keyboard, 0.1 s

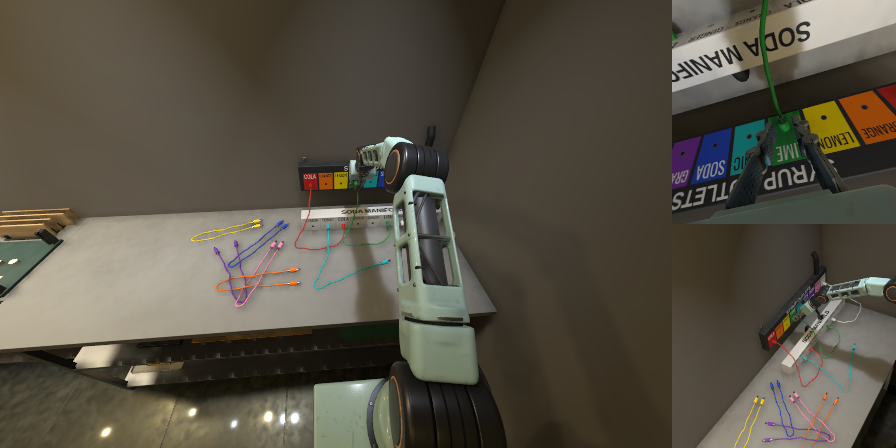R 95 570 862, -4 78 62, -100 0 -6, 30. Base. Head -4 44. Camera 756, 0 69 72, 100 0 0

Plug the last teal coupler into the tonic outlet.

> d1 r4 s5
